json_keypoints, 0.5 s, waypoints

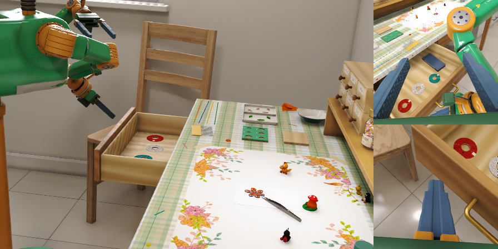R 359 63 87, 70 -9 -71, -11 -99 2, 0. L 331 87 374, -2 -95 -32, -100 1 2, 80. Camera -450 -1423 643, 58 74 -33, 80 -60 6
{"right": {"points": [275.7, 73.9, 172.5, 360.3, 72.9, 86.9, 358.2, 53.0, 87.3]}, "left": {"points": [333.2, 200.5, 411.9, 281.3, 87.2, 375.0, 381.3, 86.1, 373.2]}}

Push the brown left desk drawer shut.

{"right": {"points": [277.1, 72.8, 154.9, 361.6, 73.6, 69.1, 359.7, 53.7, 69.3]}, "left": {"points": [333.2, 199.7, 412.0, 281.4, 86.4, 375.0, 381.4, 85.3, 373.4]}}
